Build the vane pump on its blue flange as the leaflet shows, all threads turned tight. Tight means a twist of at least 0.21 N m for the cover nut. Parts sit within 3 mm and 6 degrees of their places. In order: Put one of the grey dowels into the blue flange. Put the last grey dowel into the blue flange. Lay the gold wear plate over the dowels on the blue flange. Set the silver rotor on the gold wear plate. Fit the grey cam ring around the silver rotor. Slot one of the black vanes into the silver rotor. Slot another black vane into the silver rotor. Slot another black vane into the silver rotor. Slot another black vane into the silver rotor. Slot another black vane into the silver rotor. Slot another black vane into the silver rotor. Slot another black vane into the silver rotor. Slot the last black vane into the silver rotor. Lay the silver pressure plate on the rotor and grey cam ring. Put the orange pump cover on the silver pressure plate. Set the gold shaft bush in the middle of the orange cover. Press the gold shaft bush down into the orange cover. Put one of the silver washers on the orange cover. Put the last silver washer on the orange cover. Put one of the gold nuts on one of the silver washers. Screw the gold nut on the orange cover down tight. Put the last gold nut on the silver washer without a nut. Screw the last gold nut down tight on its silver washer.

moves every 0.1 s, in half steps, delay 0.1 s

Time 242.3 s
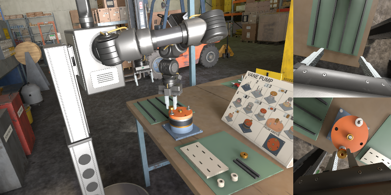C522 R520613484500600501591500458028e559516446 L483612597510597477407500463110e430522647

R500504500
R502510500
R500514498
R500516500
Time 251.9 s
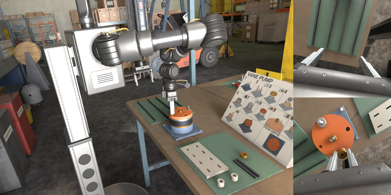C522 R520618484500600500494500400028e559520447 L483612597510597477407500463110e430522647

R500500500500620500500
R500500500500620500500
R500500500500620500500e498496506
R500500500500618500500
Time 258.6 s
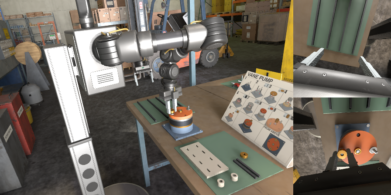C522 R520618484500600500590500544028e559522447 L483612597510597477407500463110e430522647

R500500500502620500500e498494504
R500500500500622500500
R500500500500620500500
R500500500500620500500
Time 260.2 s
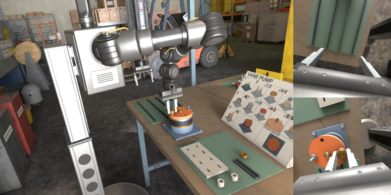C522 R520618484500600500403500474028e559518448 L483612597510597477407500463110e430522647

R500500500500612500500e498496506
R500500500500586500500
R498500500500546500500
hold
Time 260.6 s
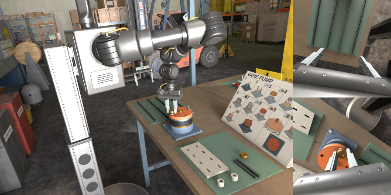C522 R520618484500600500412500547028e559518449 L483612597509597477407500463110e430522647

hold
hold
R498500500500500500512
hold
hold
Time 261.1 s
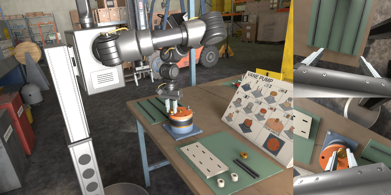C522 R520618484500600500415500552028e559518449 L483612597510597477407500463110e430522647

hold
hold
hold
R502500500500478500500
R502500500500438500500
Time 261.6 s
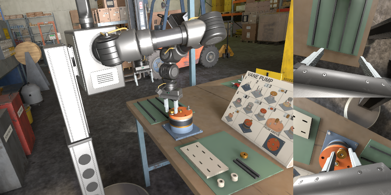C522 R520618484500600500415500552040e559518449 L483612597510597477407500463110e430522647

R500500500500404500500e500502500
R498500500500388500500
R500500500500382500500
R500500500500380500500e500500500
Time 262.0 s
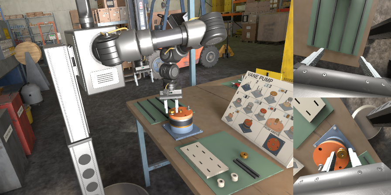C522 R520618484500600500401500488040e559519448 L483612597510597477407500463110e430522647

R500500500500380500500
R500500500500380500500
R500500500500380500500
R500500500500382500500
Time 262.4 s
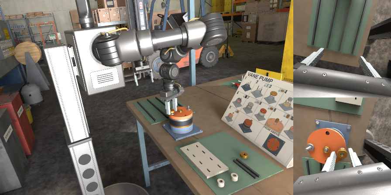C522 R520618484500600500443500418040e559520448 L483612597510597477407500463110e430522647

R500500498500382500500e500504498
R500500500500380500500
R500500500500380500500
R500500500500380500500e500502500
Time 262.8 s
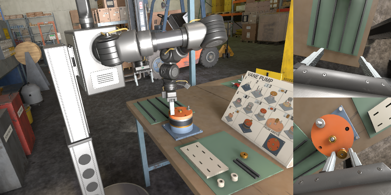C522 R520618484500600500512500401040e559520448 L483612597510597477407500463110e430522647

R500500498500380500500
R500500500500382500500
R500500500500380500500
R500500500500382500500e502502494
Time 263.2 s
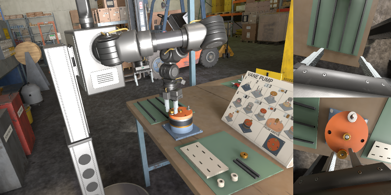C522 R520618484500600500582500443040e559521447 L483612597510597477407500463110e430522647

R498500500500382500500
R500498500500380500500
R500500500500380500500e500504498
R500500500500382500500
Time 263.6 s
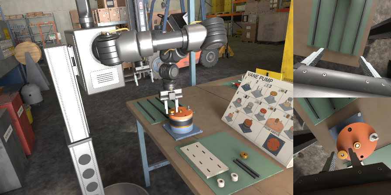C522 R520618484500600500597500523040e559523447 L483612597510597477407500463110e430522647

R500500500500380500500
R500500500500380500500e500502498
R500500498500380500500
R498500500500380500500
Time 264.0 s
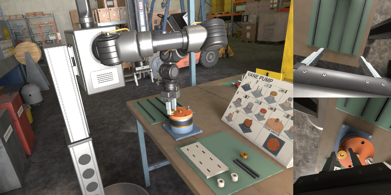C522 R520618484501600500549500587040e559523446 L483612597510597477407500463110e430522647

R498500500500384500500
R500500500500388500500e500504498
R502500498498414500500
R500500500498456500500
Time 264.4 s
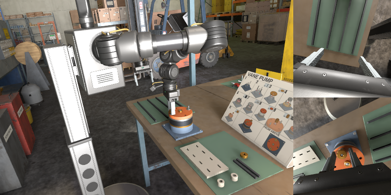C522 R520618484500600501469500595040e559525445 L483612597510597477407500463110e430522647

R500500500
hold
R500498500500502500460
hold
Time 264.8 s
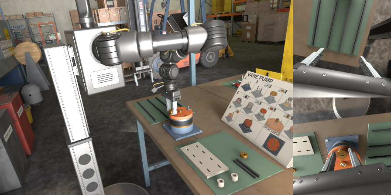C522 R520618484500600500452500588040e559524446 L483612597510597477407500463110e430522647

R500500500
hold
R500500500502522500500
R500500500502562500500
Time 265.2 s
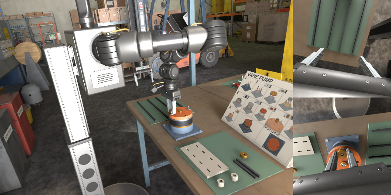C522 R520618484500600500452500588028e559524446 L483612597510597477407500463110e430522647

R500500500500596500500e500494502 Le500500500
R500500500500612500500
R500500500500616500500
R500500500502620500500e500494502 Le500498500
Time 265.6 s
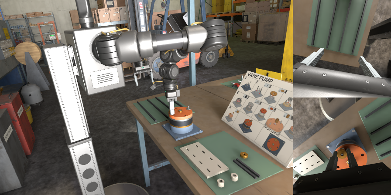C522 R520618484500600500506500600028e559524446 L483612597510597477407500463110e430522647

R500500500502622500500
R500500500502620500500
R500500500502620500500
R500500500500618500500e500494504 Le500500498
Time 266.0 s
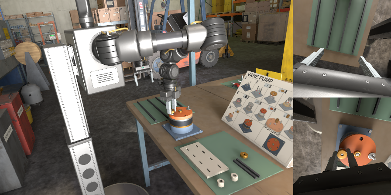C522 R520618484500600500579500562028e559523446 L483612597510597477407500463110e430522647

R500500500500620500500
R500500500500620500500
R500500500500620500500e498494508
R500502500500620500500
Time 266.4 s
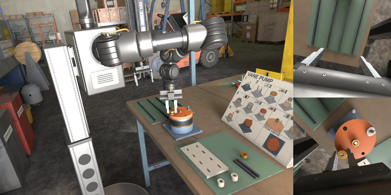C522 R520618484500600500599500484028e559522446 L483612597510597477407500463110e430522647

R500502500500620500500
R500502500500620500500
R500502500500620500500e500492504
R500502500500620500500
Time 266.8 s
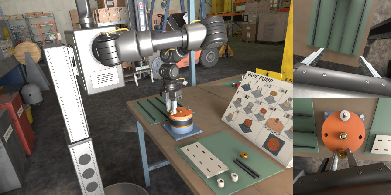C522 R520618484500600500554500416028e559521447 L483612597510597477407500463110e430522647

R500502500500620500500
R500502500500622500500
R500502500500620500500e500492504
R500502500500620500500
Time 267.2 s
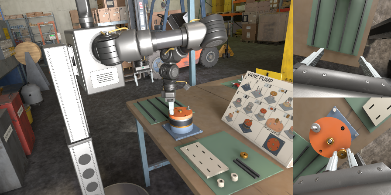C522 R520618484500600500474500404028e559520447 L483612597510597477407500463110e430522647

R500502500500620500500
R500502500500618500500
R500502500500620500500
R500502500500618500500e500494504
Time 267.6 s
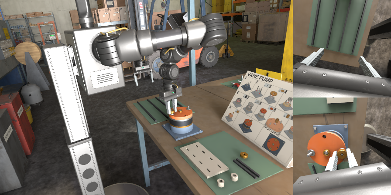C522 R520618484500600500410500455028e559519448 L483612597510597477407500463110e430522647

R500502500500618500500
R500502500500610500500
R500502500500584500500
R500502500500546500500
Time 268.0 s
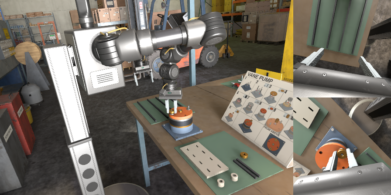C522 R520618484500600500406500534028e559518449 L483612597510597477407500463110e430522647

hold
hold
hold
R500502500500498500512
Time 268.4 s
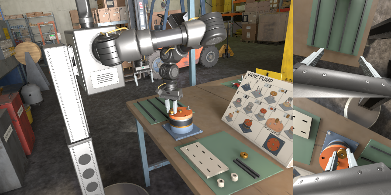C522 R520618484500600500415500552028e559518449 L483612597510597477407500463110e430522647

hold
hold
hold
R498498500500480500500
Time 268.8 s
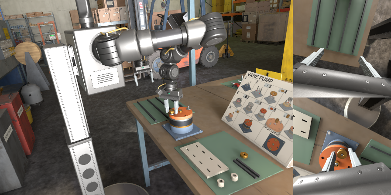C522 R520619484500600500415500552040e559519449 L483612597510597477407500463110e430522647

R498498500500446500500e500494502
R498500500500414500500
R500500500500394500500
R500500500500384500500
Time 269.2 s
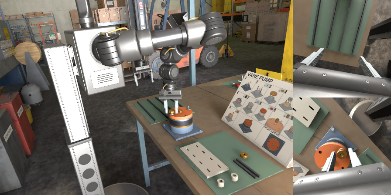C522 R520619484500600500401500513040e559518449 L483612597510597477407500463110e430522647

R500500500500382500500e500502500
R500500500500382500500
R500500500500382500500
R500500500500380500500
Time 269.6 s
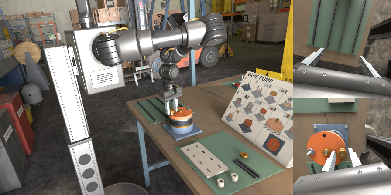C522 R520619484500600500431500428040e559520448 L483612597510597477407500463110e430522647

R500500500500382500500e500502500
R500500498500380500500
R500500500500380500500
R500498500500380500500
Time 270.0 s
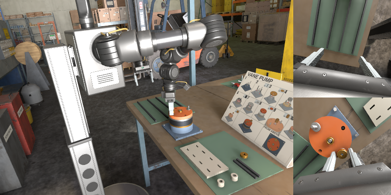C522 R520619484500600500497500400040e559520448 L483612597510597477407500463110e430522647

R500500500500380500500e500504500
R500500498500380500500
R500500500500382500500
R500500500502382500500e500502496
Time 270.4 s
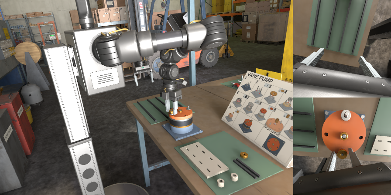C522 R520618484500600500579500439040e559522447 L483612597510597477407500463110e430522647

R500500500502380500500
R500500500500380500500
R500500498500380500500
R500500500500380500500e500500500
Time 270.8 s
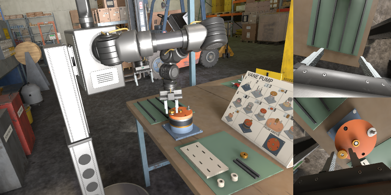C522 R520619484500600500600500507040e559522447 L483612597510597477407500463110e430522647

R500500500500382500500
R500500500500382500500
R500498500500380500500
R500500500500386500500
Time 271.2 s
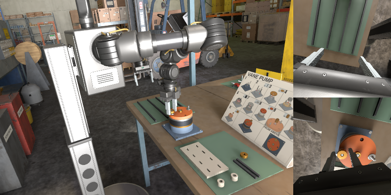C522 R520619484500600500562500578040e559523446 L483612597510597477407500463110e430522647

R500500500500396500500e500504500
R500500500500426500500
R500500500500462500500
hold
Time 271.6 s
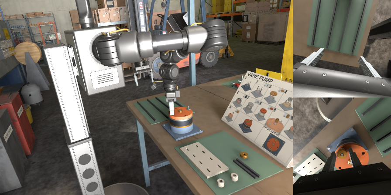C522 R520618484500600500504500600040e559524446 L483612597510597477407500463110e430522647

hold
R500500500500500500460
hold
hold
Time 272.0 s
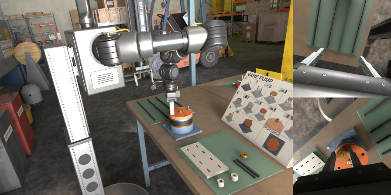C522 R520619484500600500502500600039e559524446 L483612597510597477407500463110e430522647

hold
hold
hold
R500500500500520500500
R500500500500556500500
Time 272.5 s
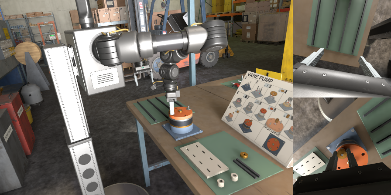C522 R520619484500600500502500600028e559524446 L483612597510597477407500463110e430522647

R500500500500588500500e500492504 Le500498500
R500500500500608500500
R500500500500618500500
R500500500500620500500
